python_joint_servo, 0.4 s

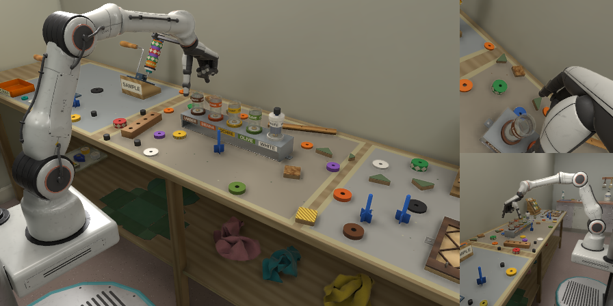R joints -10 19 82 -6 48 -24, 739 155 981, 1 0 -100, 96 30 0, 99, tips 21 -16 175, 21 146 177, 9 62 106, -14 57 94, -30 55 85. Torso joints 375. Base. Camera -229 -932 1518, 63 59 -50, 69 -73 1
arm.servo_j([-0.167, 0.336, 1.439, -0.099, 0.841, -0.418])
arm.gripper.move(0.099)
arm.move_thumb(0.021, -0.016, 0.175)
arm.move_index(0.021, 0.146, 0.177)
arm.move_middle(0.009, 0.062, 0.106)
arm.move_ring(-0.014, 0.057, 0.094)
arm.move_little(-0.030, 0.055, 0.085)
torso.move(0.375)
base.move(0.000, 0.000, 0.000)

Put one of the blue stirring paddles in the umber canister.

arm.servo_j([-0.218, 0.317, 1.438, -0.044, 0.882, -0.540])
arm.gripper.move(0.075)
arm.move_thumb(0.022, 0.003, 0.176)
arm.move_index(0.021, 0.133, 0.177)
arm.move_middle(0.009, 0.062, 0.105)
arm.move_ring(-0.014, 0.057, 0.093)
arm.move_little(-0.030, 0.056, 0.084)
